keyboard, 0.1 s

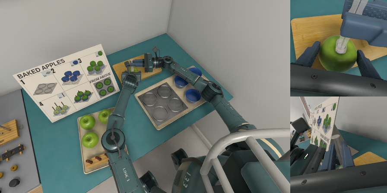R -64 622 593, -100 1 -4, -4 1 100, 13. L -64 706 592, 1 57 82, 100 0 -2, 78. Base. Camera 774, 2 86 51, 100 -2 0

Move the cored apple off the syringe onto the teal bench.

R> x13 L> x9
